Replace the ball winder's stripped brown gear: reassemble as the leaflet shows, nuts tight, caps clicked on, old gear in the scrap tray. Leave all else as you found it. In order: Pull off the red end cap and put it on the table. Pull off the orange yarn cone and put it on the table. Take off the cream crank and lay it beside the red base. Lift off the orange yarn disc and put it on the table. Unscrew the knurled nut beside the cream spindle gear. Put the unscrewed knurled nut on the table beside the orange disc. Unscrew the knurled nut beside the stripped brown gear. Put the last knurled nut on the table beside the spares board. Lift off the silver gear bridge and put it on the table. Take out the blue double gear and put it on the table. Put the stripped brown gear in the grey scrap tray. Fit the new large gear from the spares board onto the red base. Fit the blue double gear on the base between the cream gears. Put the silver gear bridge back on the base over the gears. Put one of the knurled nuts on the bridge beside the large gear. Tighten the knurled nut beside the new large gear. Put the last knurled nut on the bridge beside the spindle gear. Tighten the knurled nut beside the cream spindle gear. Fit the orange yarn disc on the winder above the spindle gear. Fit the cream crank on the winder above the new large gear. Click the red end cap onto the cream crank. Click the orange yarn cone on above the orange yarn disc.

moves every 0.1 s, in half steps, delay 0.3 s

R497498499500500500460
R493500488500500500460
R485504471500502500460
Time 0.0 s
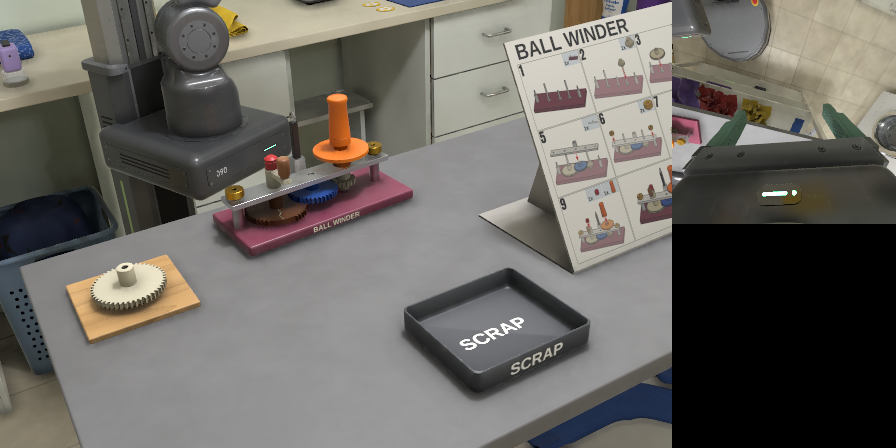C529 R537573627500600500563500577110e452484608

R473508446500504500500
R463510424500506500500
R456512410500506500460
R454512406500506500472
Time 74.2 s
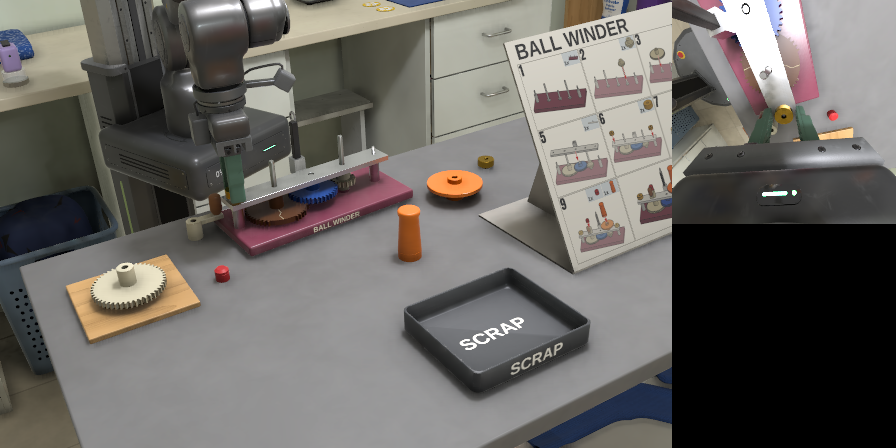C529 R459619488500600501512501401033e449494552

R501498504500562500500
R501498502500522500500
hold
R499500503
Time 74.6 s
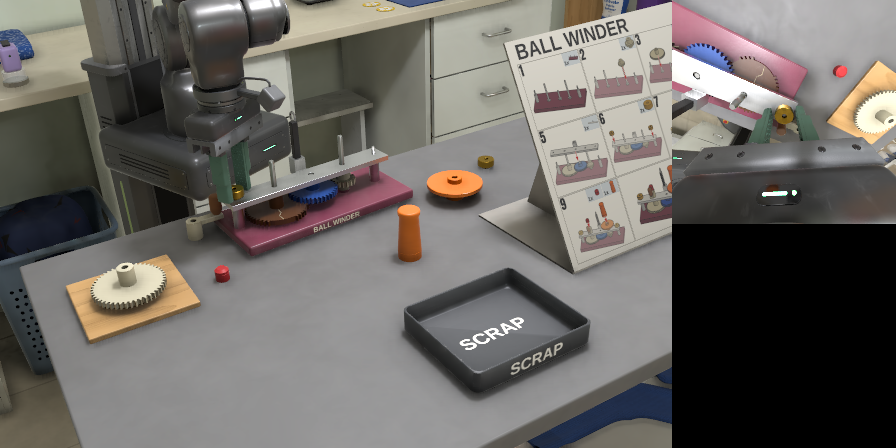C529 R459619488500600501446500416033e449494552

R499500503499500498467
hold
hold
hold
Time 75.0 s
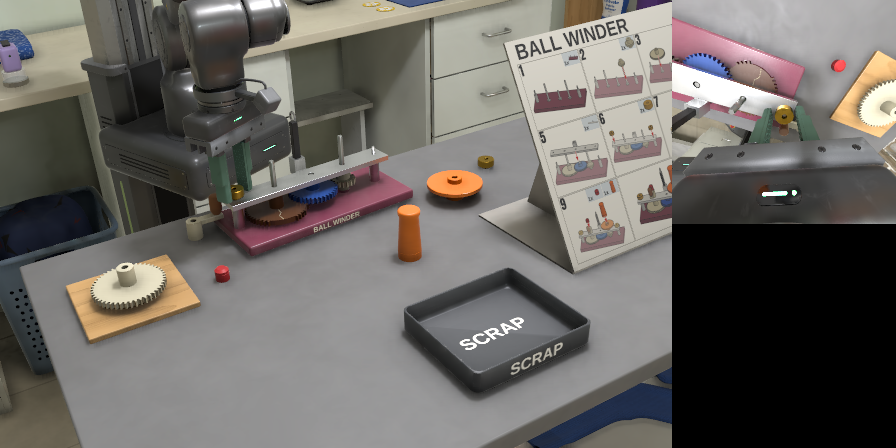C529 R459619488500600500444500417033e449494552

R501498502500492500500
R501498502500452500500
R501498502498410501500
R501498502498392501500
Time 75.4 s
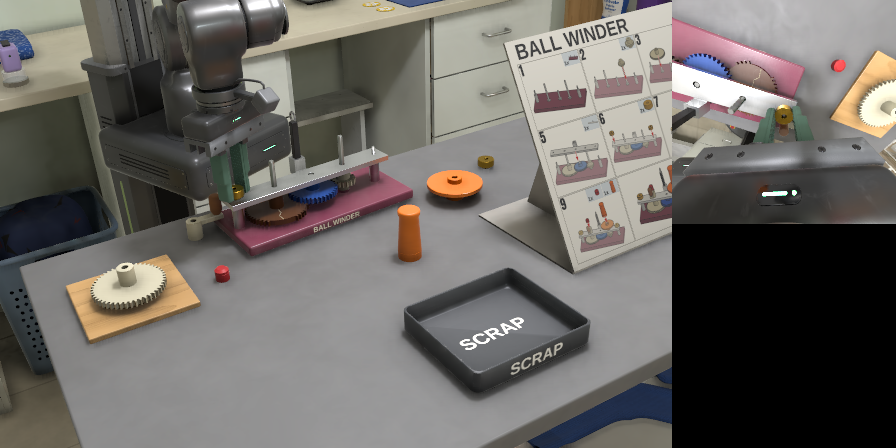C529 R459619488500600500446500416024e449494552

R501498502498390501500
R501498502498390501500
R501498502498390501500
R501498502498390501500
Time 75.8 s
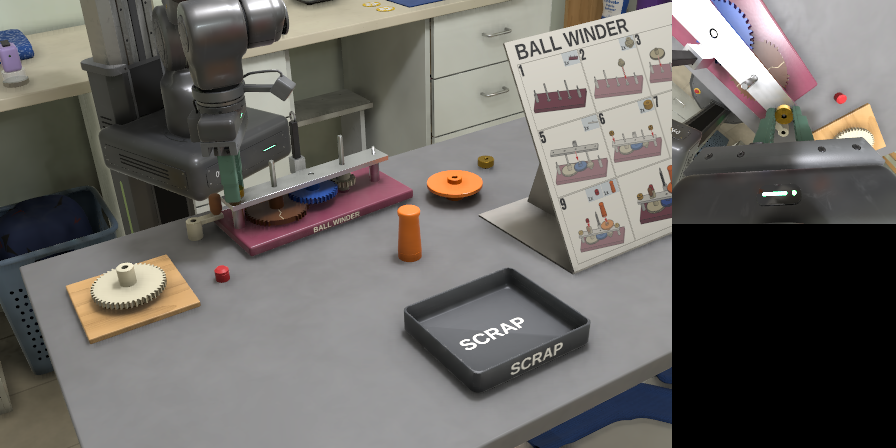C529 R459619488500600500528500404024e449494552

R501498502500388500500
R501498502500388500500
R501498502500390500500
R501498502500390500500
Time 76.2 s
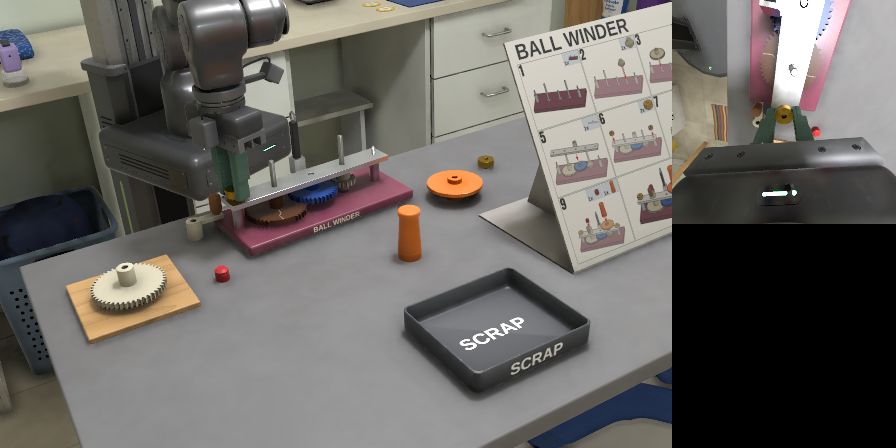C529 R459619488500600500586500449024e449494552

R501498502500390500500
R501498502500390500500
R501498502500388500500
R501498502500388500500
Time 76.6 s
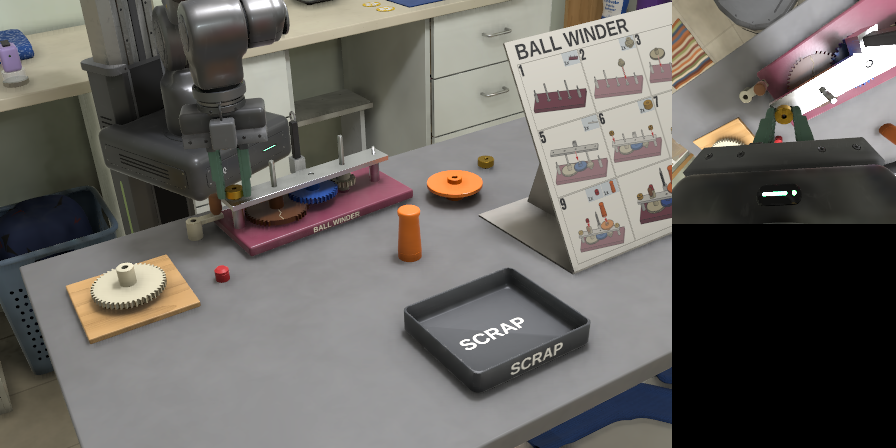C529 R459619488500600500595500530024e449494552

R501498502500390500500
R501498502500390500500
R501498502500390500500
R501498502500390500500
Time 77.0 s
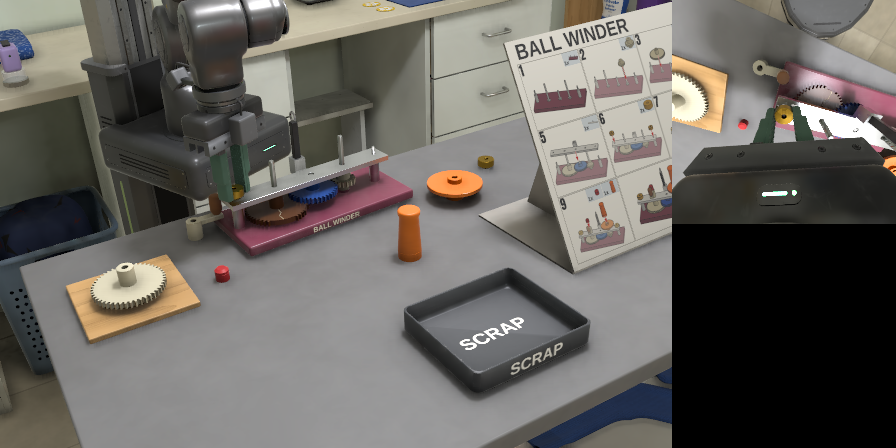C529 R459619488500600500531500595024e449494552

R501498502500388500500
R501498502500388500500
R501498502500390500500
R501498502500390500500
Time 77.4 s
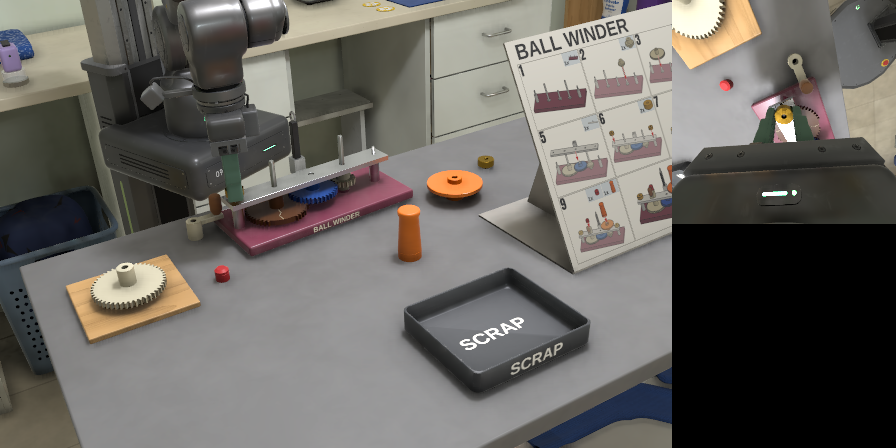C529 R459619488500600500459500591024e449494552

R501498502500390500500
R501498502500390500500
R501498502500396500500
R501498502500436500500
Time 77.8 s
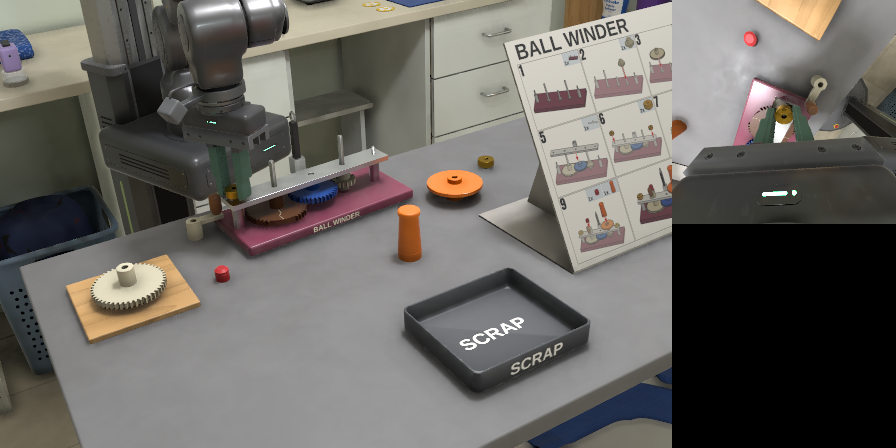C529 R459619488500600500402500520024e449494552

R501498502500478500500
hold
hold
R501498502500500500510
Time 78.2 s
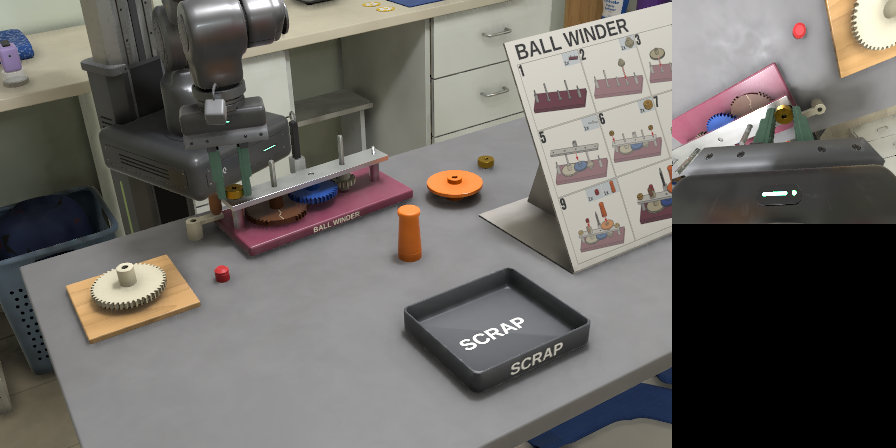C529 R459619488500600500402500480024e449494552

R501498502500500500509
hold
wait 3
R500498504500508500500
R500498504500548500500
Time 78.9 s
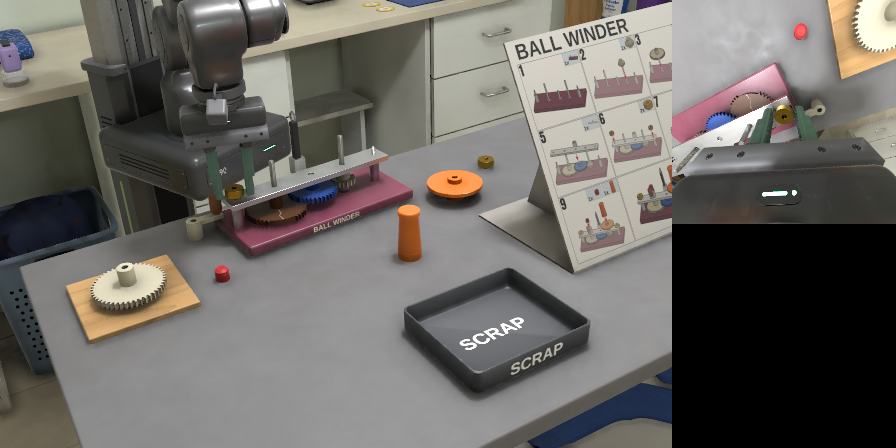C529 R459619488500600500402500480033e449494552

R499500503500588500500
R499500503500606500500
R499498503500610500500
R501498502500610500500
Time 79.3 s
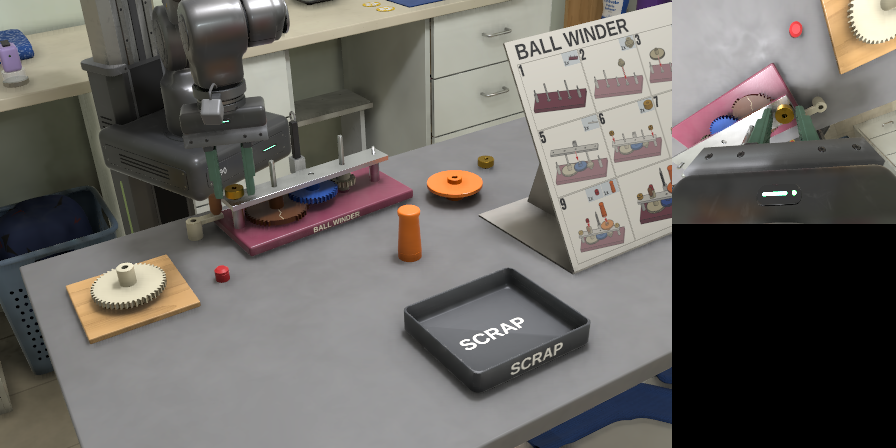C529 R459619488500600500400500505033e449494552

R501498502500610500500
R501498502500612500500
R499498503500612500500
R499500503500610500500
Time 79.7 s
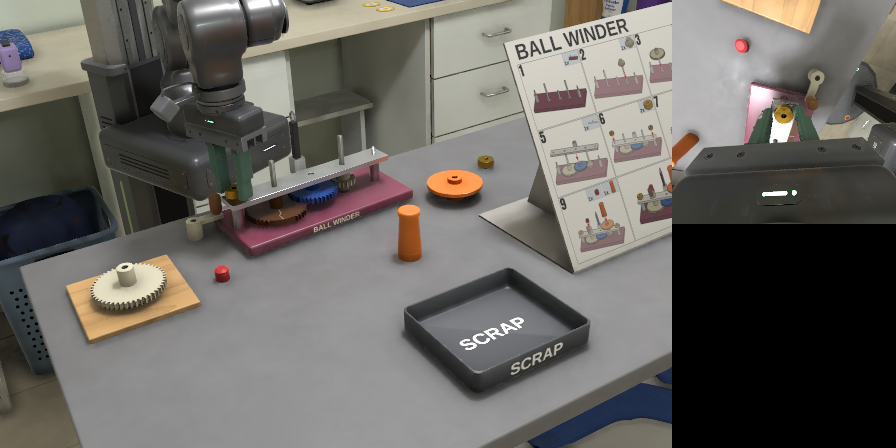C529 R459619488500600500437500578033e449494552

R499500503500610500500
R501498502500610500500
R501498502500610500500
R499498503500610500500
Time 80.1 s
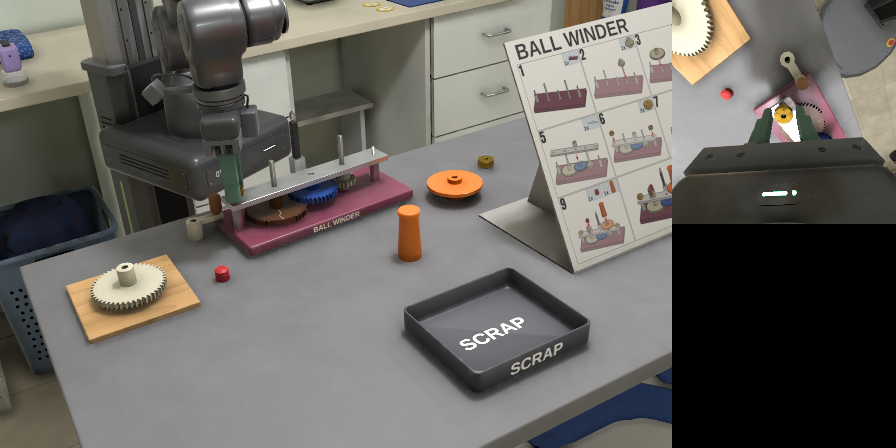C529 R459619488500600500517500599033e449494552

R499498503500610500500
R501498502500612500500
R501498502500612500500
R499500503500610500500
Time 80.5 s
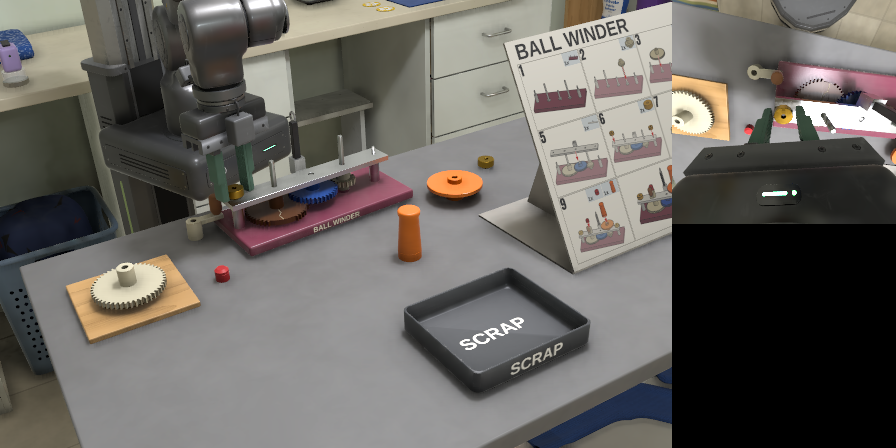C529 R459619488500600500585500553033e449494552

R499500503500610500500
R499498503500610500500
R501498502500610500500
R501498502498610501500
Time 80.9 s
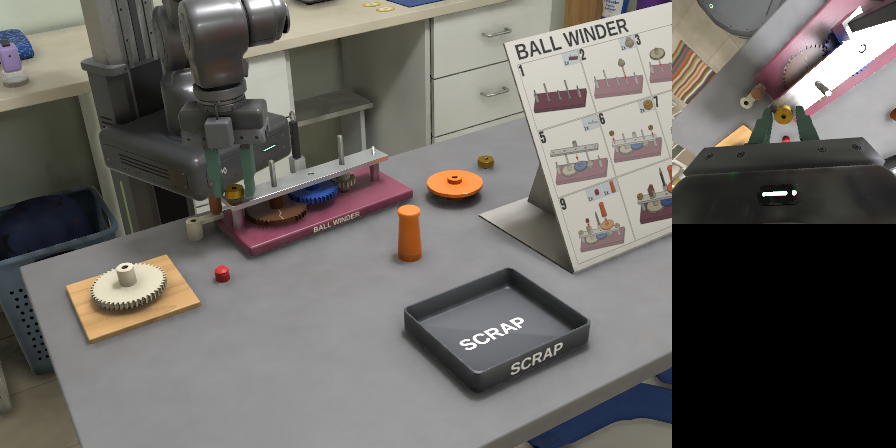C529 R459619488500600500596500472033e449494552

R499500503498610501500
R499498503499612498500
R499498503499612498500
R501498502500610500500
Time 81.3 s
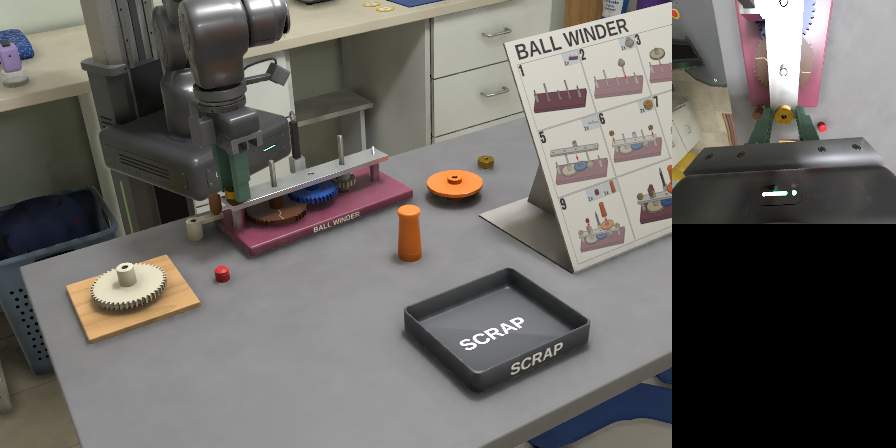C529 R459619488499600500533500406033e449494552

R501500502500602500500
R501500502500564500500
R499498503
hold
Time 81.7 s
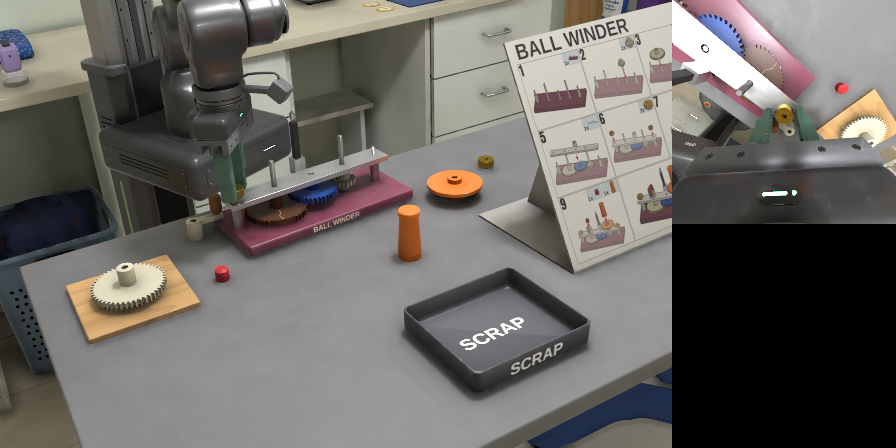C529 R459619488500600500461500408033e449494552

hold
R499498503500500500467
hold
hold
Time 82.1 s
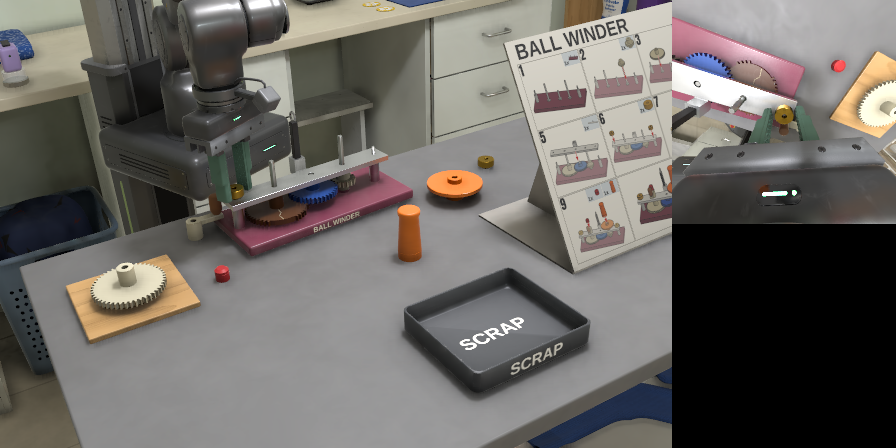C529 R459619488500600501445500417033e449494552

R501500502
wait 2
R501500502498492501500
R501500502498454501500
R501500502500412500500
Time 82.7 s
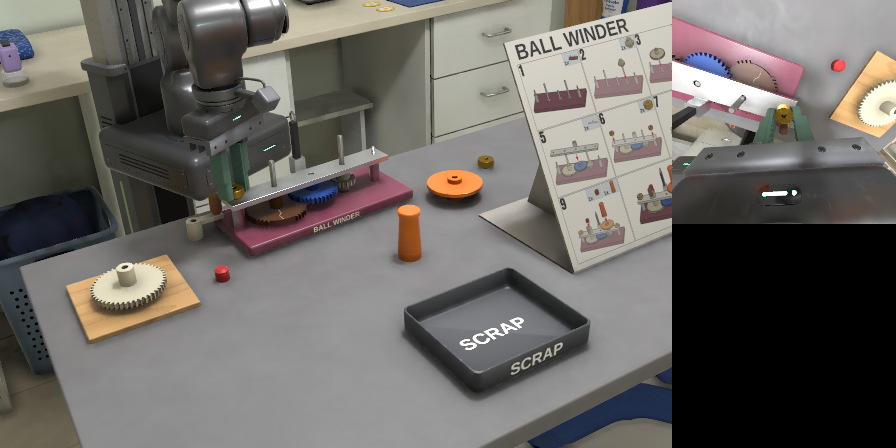C529 R459619488500600500445500416024e449494552

R501500502500392500500
R501500502500388500500
R501500502500390500500
R501500502500390500500
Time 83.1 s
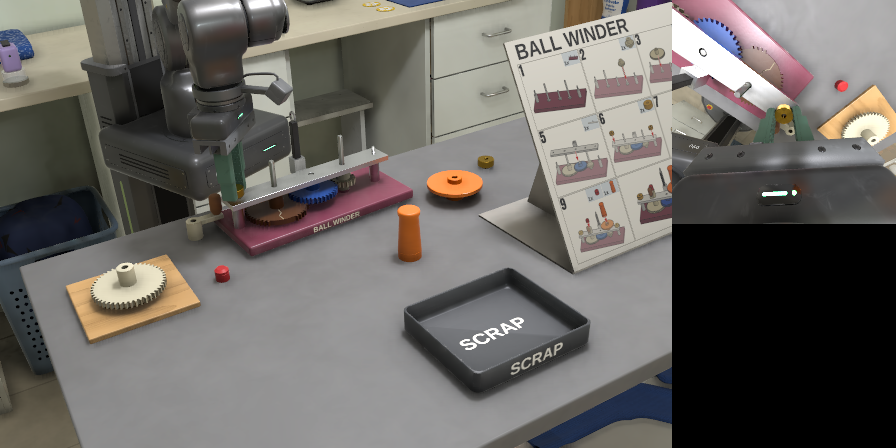C529 R459619488500600500508500400024e449494552

R501500504500390500500
R501500504500390500500
R501500504500388500500
R501500504500388500500
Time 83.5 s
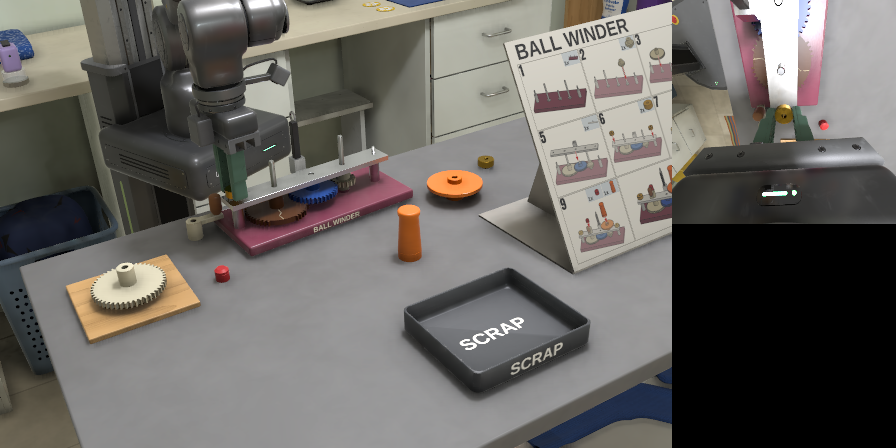C529 R459619488500600500573500431024e449494552

R501500504500390500500
R501500504500390500500
R500500504500390500500
R499500503500390500500
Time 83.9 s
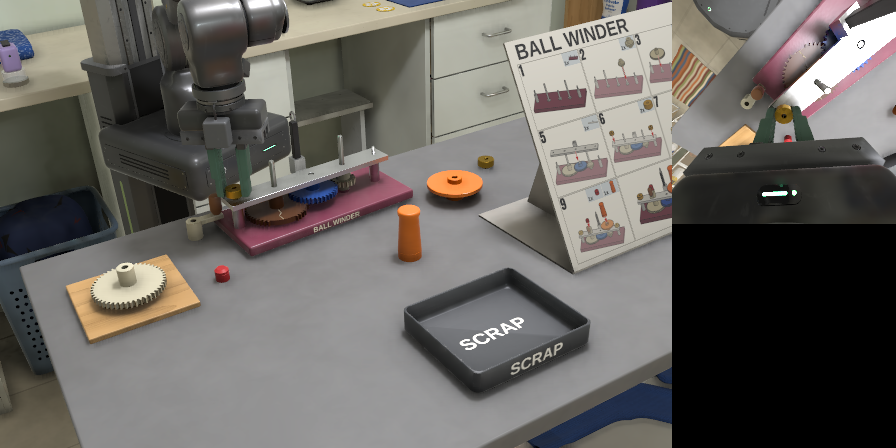C529 R459619488500600500600500509024e449494552

R499500503500388500500
R501500504500388500500
R501500504500390500500
R499500503500390500500
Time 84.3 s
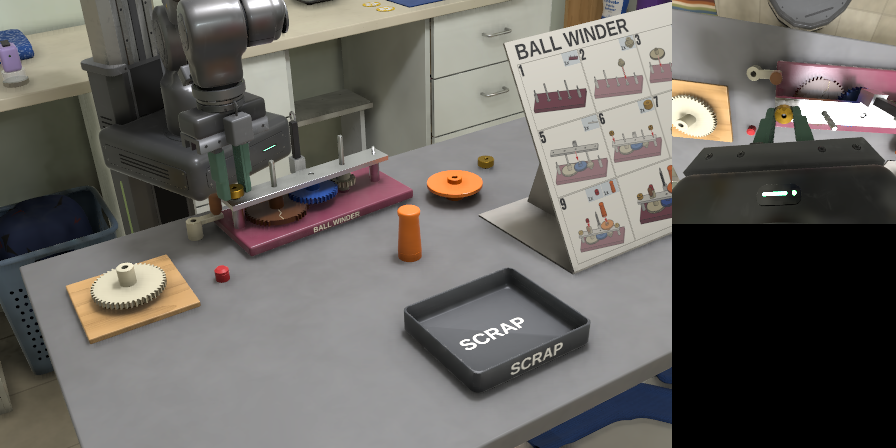C529 R459619488500600500550500587024e449494552

R499500503498390501500
R499500503498390501500
R501500502500388500500
R501500502500388500500
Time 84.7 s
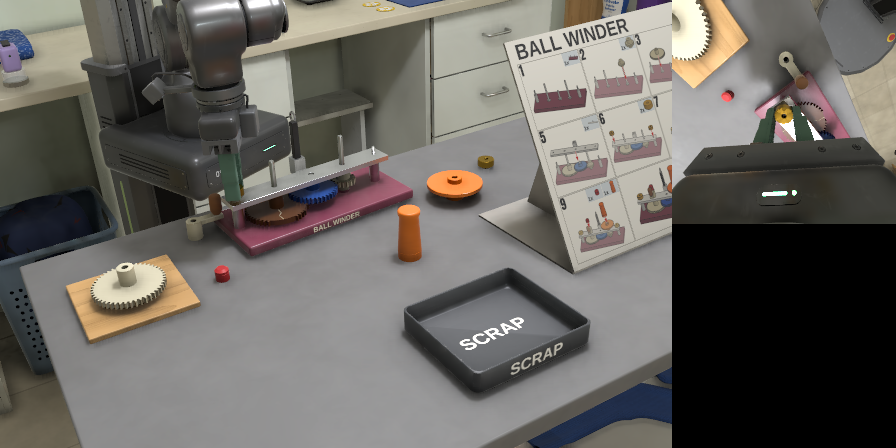C529 R459619488500600500479500598024e449494552

R501500502498390501500
R501500502500390500500
R501500502500390500500
R501500502500396500500
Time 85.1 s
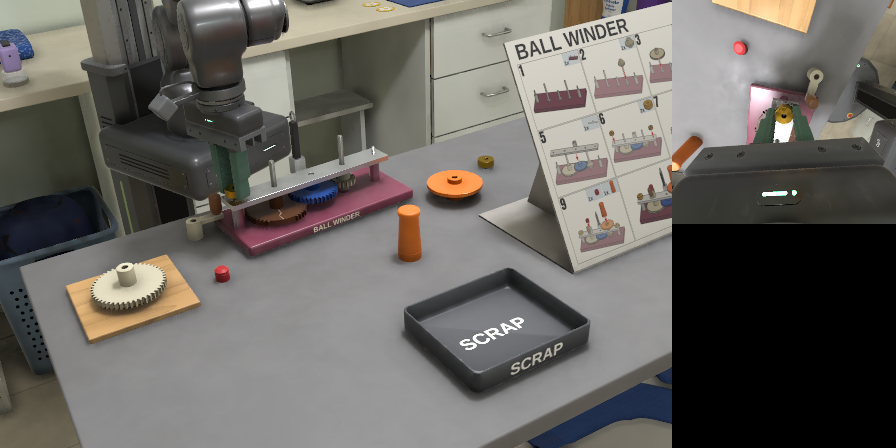C529 R459619488500600500408500539024e449494552

R501500502500436500500
R501500502500478500500
hold
hold
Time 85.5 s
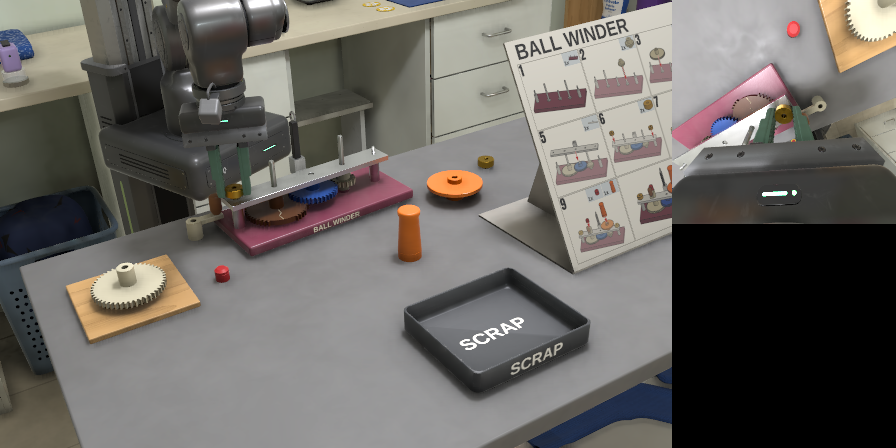C529 R459619488500600500402500481024e449494552

R501500502500500500510
R501500502500500500509
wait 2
R499498503500508500500
R499498503500548500500
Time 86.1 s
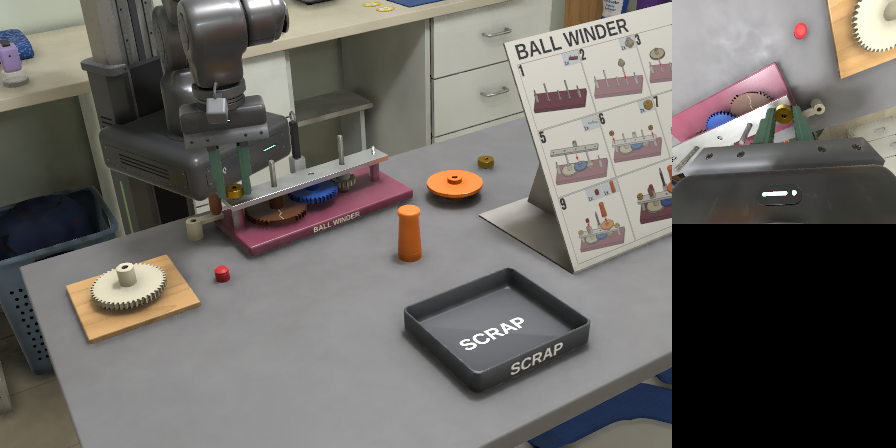C529 R459619488500600500402500480034e449494552

R499498503498592501500
R501498502498612501500
R501498502499614498500
R501500502499614498500
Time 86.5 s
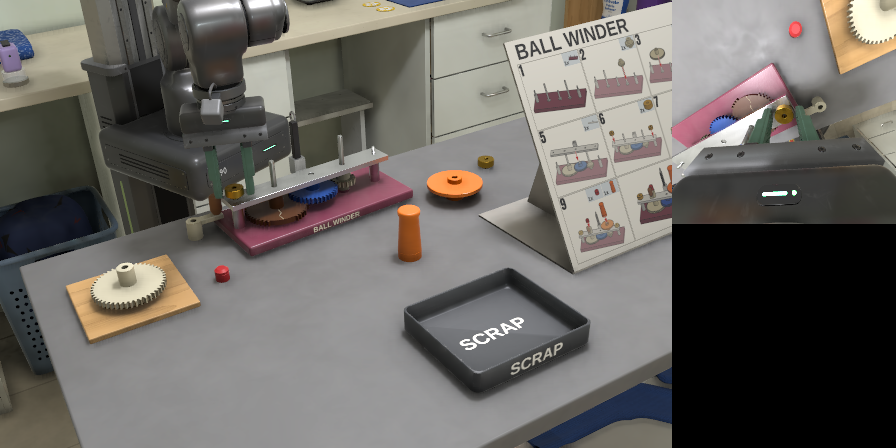C529 R459619488500600500400500505033e449494552

R499500503500614500500
R499498503500614500500
R501498502500614500500
R501498502500614500500
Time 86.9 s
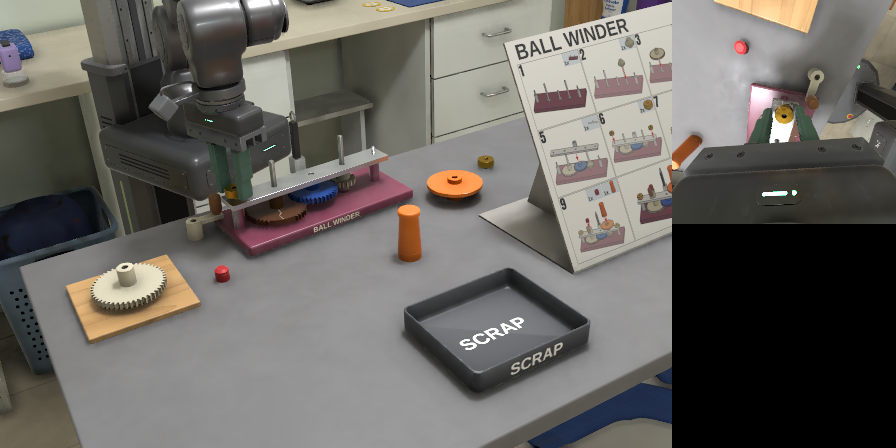C529 R459619488500600500449500586033e449494552

R499498503500614500500
R499498503500614500500
R499500503500614500500
R501500502500614500500
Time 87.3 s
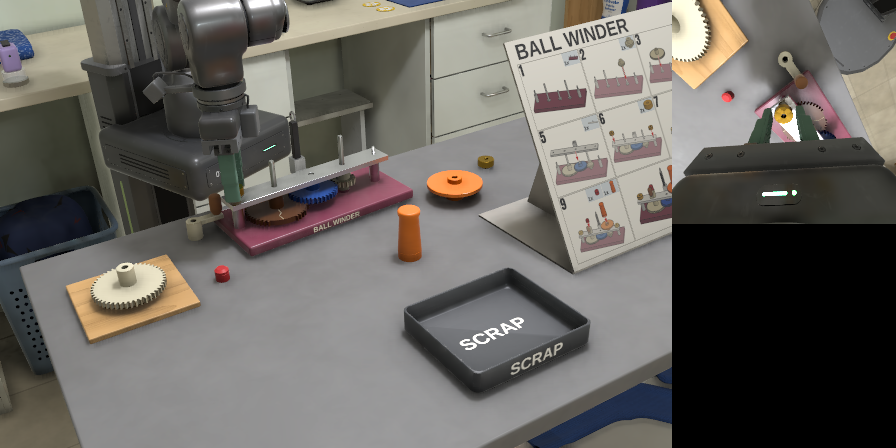C529 R459619488500600500523500597033e449494552

R501498502500614500500
R501498502500614500500
R499498503500614500500
R499498503500614500500
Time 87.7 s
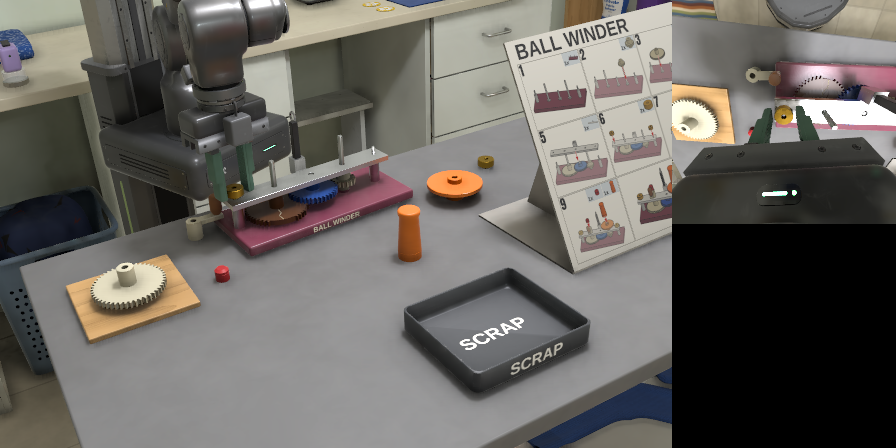C529 R459619488500600500594500535033e449494552

R499498503498606501500
R499500503498566501500
R501500502499522498500
hold
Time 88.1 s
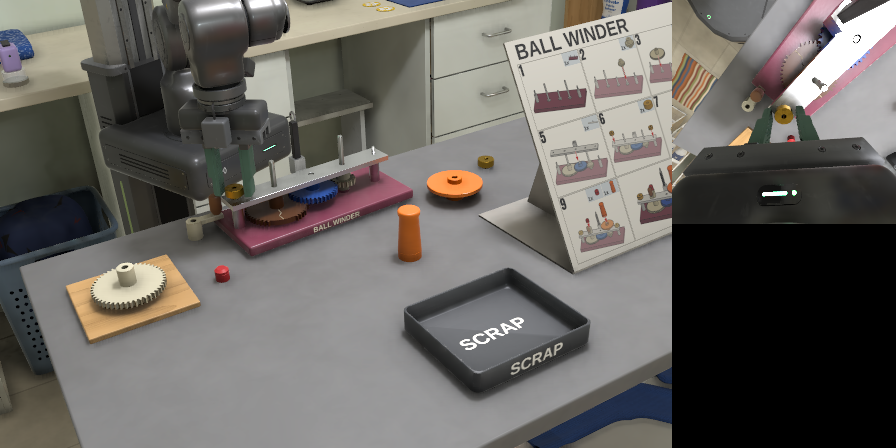C529 R459619488499600500588501453033e449494552

R499498503500500500500
hold
hold
R501498502500500500467
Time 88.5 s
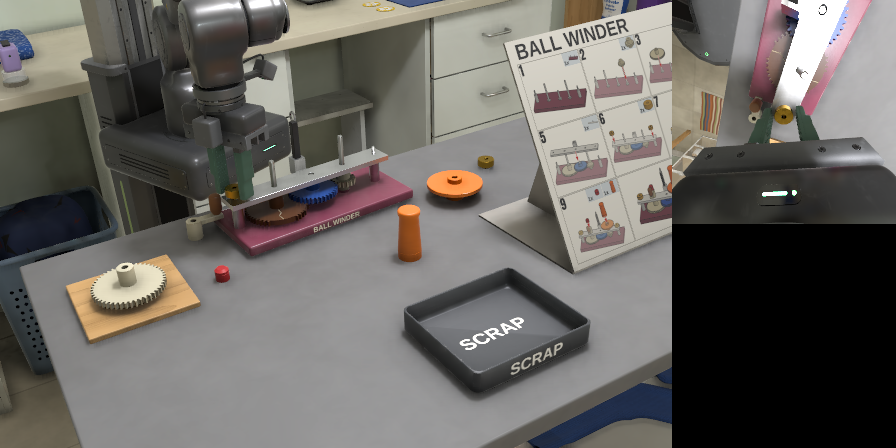C529 R459619488500600500583500444033e449494552

hold
hold
hold
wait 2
R499500503500492500500
